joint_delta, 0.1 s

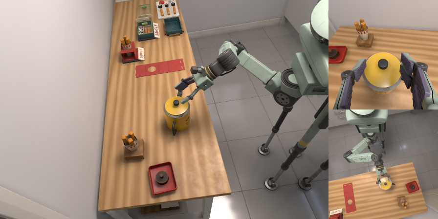R joints 44 104 -50 112 -106 91 54, 754 130 215, 78 21 -59, 25 -97 0, 71. Torso joints 522. Base. Camera 688 785 976, 14 -59 -79, -99 -8 -12

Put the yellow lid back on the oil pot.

R520522551517546534511540 B500500500
